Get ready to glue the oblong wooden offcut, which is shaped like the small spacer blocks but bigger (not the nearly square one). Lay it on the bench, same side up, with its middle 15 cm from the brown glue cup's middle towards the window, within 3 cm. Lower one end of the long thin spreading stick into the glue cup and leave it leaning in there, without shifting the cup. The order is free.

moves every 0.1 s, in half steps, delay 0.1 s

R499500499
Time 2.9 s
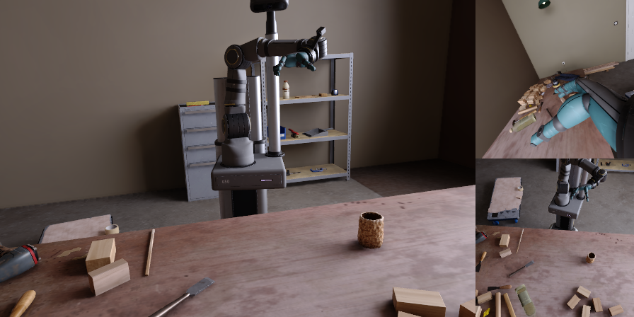C515 R541501495501541409400500498080t513490603i518589604m503590605e502486582

Rm500499500
Ri498500500m500484499
Ri496500500m500463488
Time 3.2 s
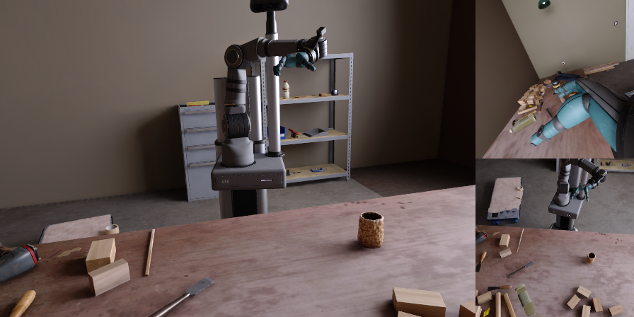C515 R541501495501541409400500498080t513490603i517589604m503586605e502486582

R496498498i496500500m501453468
Ri497500500m502464463
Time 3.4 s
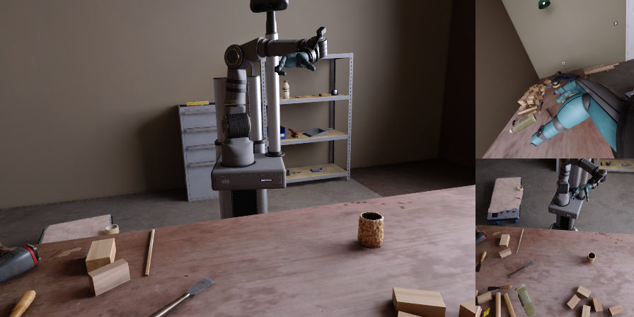C515 R541501495501541409400500498069t513490603i515589604m504554593e502486582

Rm501483472
hold
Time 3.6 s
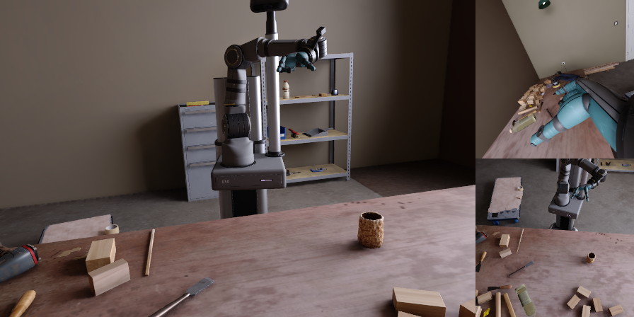C515 R541501495501541409400500498061t513490603i514589604m505539573e502486582

Rm500498494
Rm500500496
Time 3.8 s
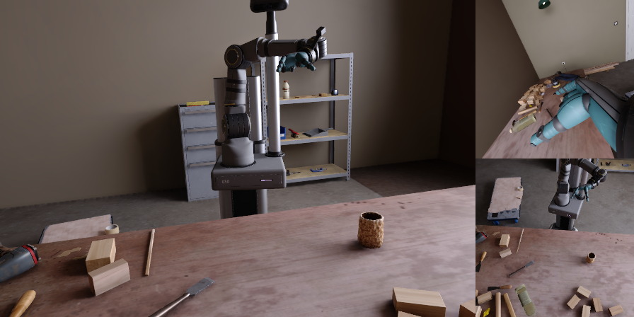C515 R541501495501541409400500498060t513490603i513589604m505537565e502486582

R487510495503500500500t500506501i500495501
R472522491508500500500t500509500i499490498
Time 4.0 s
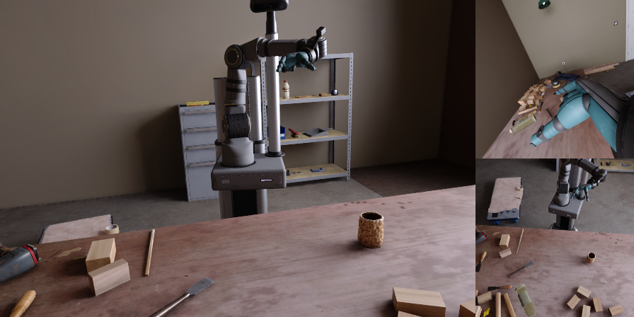C515 R541501495501542409400500498059t513491604i513588604m505537563e502486583

R451540486513498502500t500512495i500488494
R431556482518498502500t500513488i500487486
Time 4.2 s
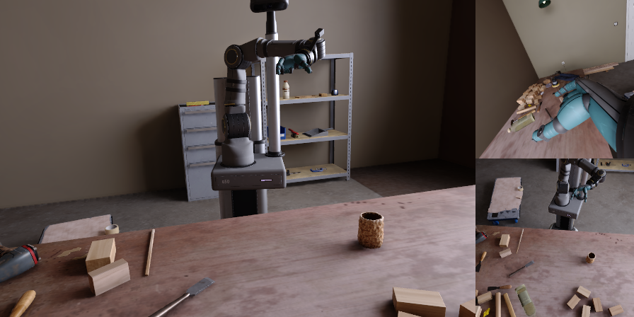C515 R539503494501544410400500498049t513496604i513580604m505537563e501486583

R416570477521496502500t500511487i500489488
R405578474525496501500t500511491i500490493
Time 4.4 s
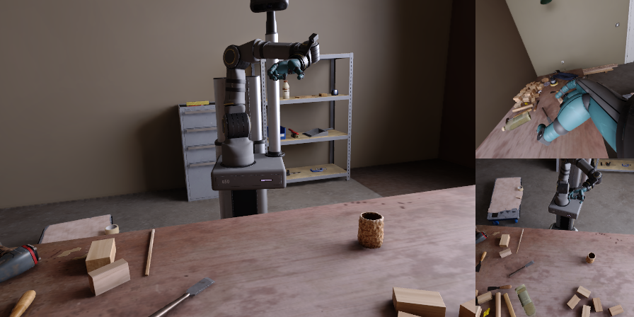C515 R531510492502550413400499497033t513507595i513570593m505537563e500486589

R400582472525496501500t501511496i501489499
R400582472527498502500t501510498i501490500
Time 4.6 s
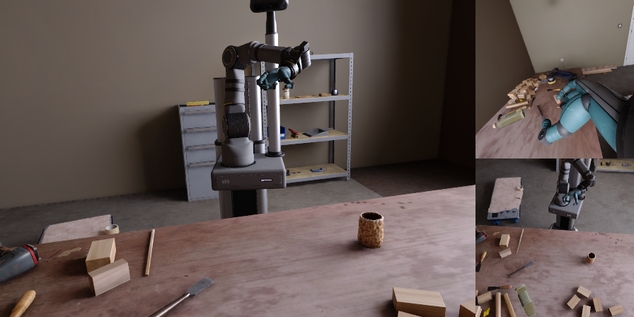C515 R523517490503556417400499496025t513513591i513564592m505537563e498487592

R400584472527498502500t501505499i501495500
R400584472527498502500i500497500
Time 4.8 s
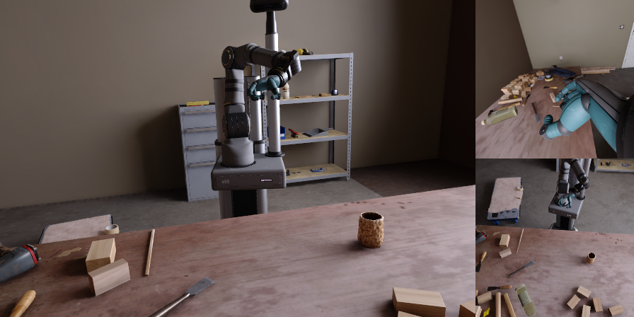C515 R516523489503561421400498495018t514517591i514559592m505537563e498487593

R400584472527496502500
R400584472527496502500t500501500
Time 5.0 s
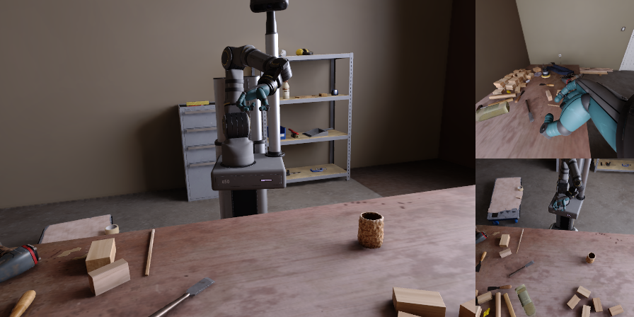C515 R506532486503568427400498494016t514518590i514558592m505537563e498487593

R399584471527496502500t500503500
R399586471527496502500t500502500i501497499
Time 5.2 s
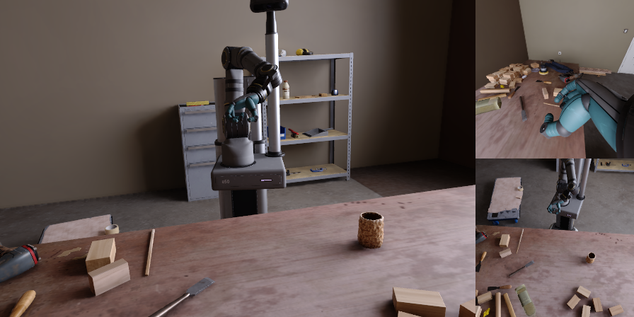C515 R499538484504573431400498493016t514519590i514558592m505537563e497487592

R399584471527496502500t500506498i501493497m501500497
R400586472527498502500t500501500i500498499m501500500
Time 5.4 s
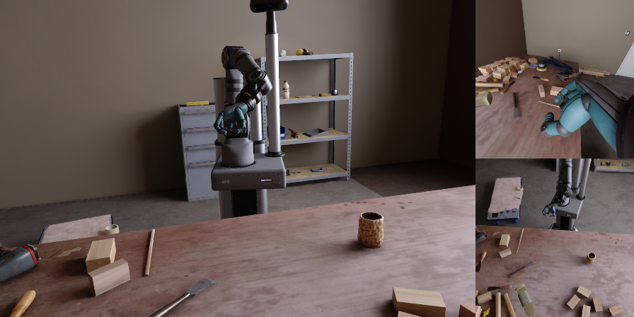C515 R491545482504578438400498491013t514520590i514557592m505537562e497486589

R402584471525498504500i499502501
R402584471525496504500t500499501
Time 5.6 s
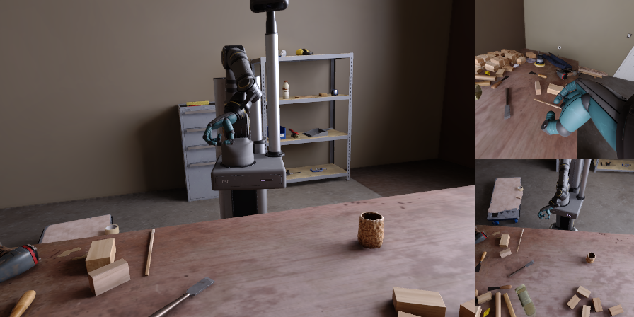C515 R480555480504584446400498490011t514522590i515555591m506537562e497486581

R402584471525496504500
R400584472527496502500i500501500
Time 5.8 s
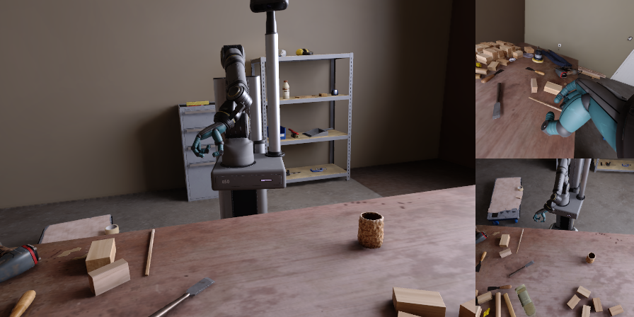C515 R472562477504588453401498489012t514522590i514557592m506537562e496486574

R400586472525496504500
R400586472525496504500
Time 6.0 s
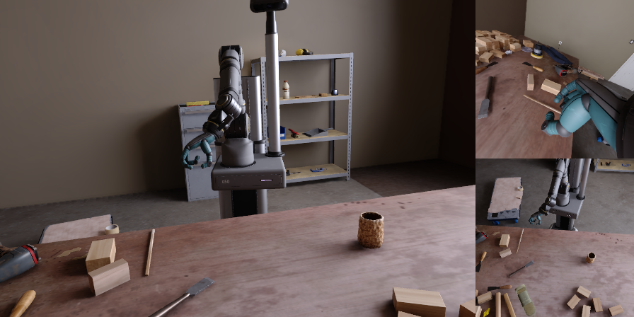C515 R463570475504592460401498487012t514522590i514557592m506537562e494488566

R402586471525496504500
R402586471525498504500
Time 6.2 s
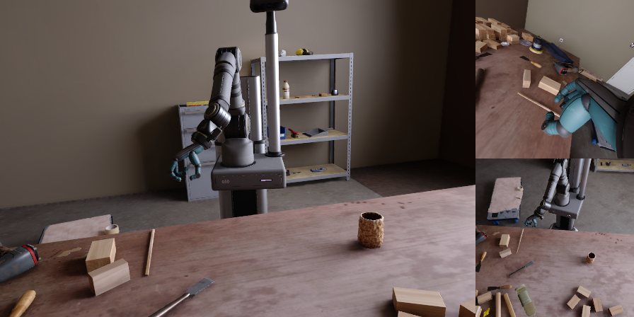C515 R457576474503594465401498486012t514522590i514557592m506537562e493489562

R405588471524498502500
R408592474524498502500
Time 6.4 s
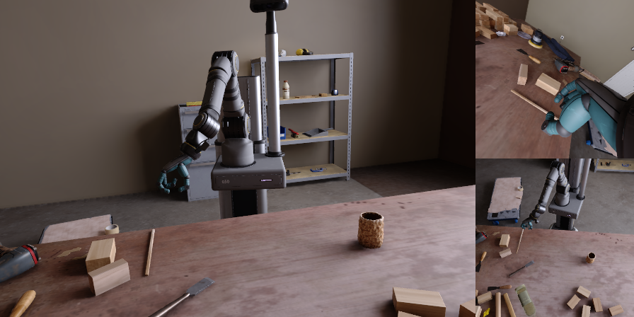C515 R446585471503597475401499485012t514522590i514557592m506537562e488495550

R417596476521496502500
R427598478518496502500
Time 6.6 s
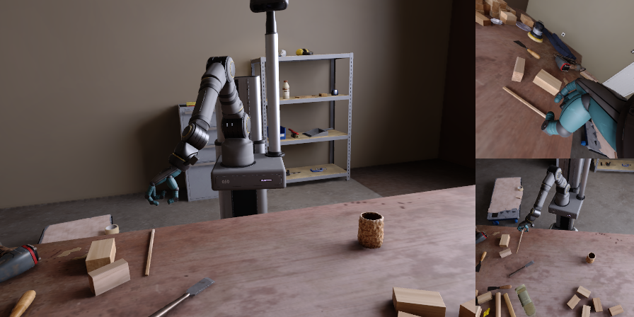C515 R439594469502598482401500484012t514522590i514557592m506537562e483500543

R441594481515498502500
R454584486511498503500
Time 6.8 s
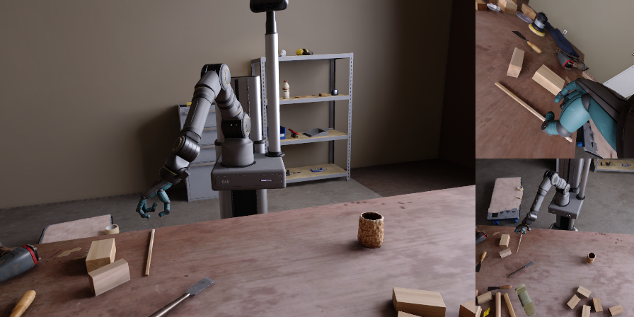C515 R433602468502599487401500483012t514522590i514557592m506537562e480506537

R466570490507500502500
R476552492504498502500
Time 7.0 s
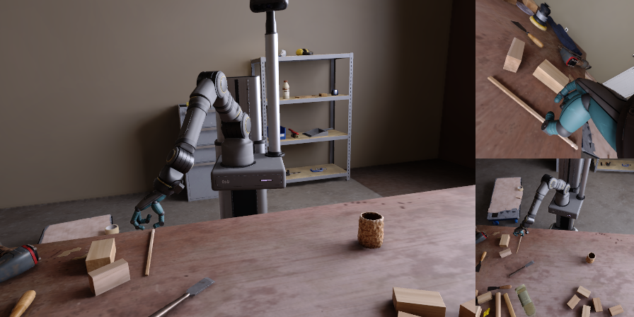C515 R430608467502599490401500483012t514522590i514557592m506537562e478509535

R485534495503500500500
hold
